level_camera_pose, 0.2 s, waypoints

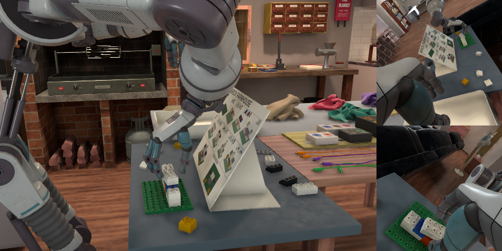R -55 361 879, 0 100 0, -95 0 -31, 46, tips 22 25 153, 34 91 155, 9 91 154. L -65 118 1541, 0 100 0, -43 0 90, 46, tips 21 -25 153, 33 -91 155, 9 -91 154. Base. Camera 1224, 0 26 97, 100 2 0
R486590470500600500405500469046t500500500i500500500m500500500 L484529635500600500457500590046t500500500i500500500m500500500 B500500500

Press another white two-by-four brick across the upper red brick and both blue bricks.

R486590469500600500405500469047t500499500 Lt499501500
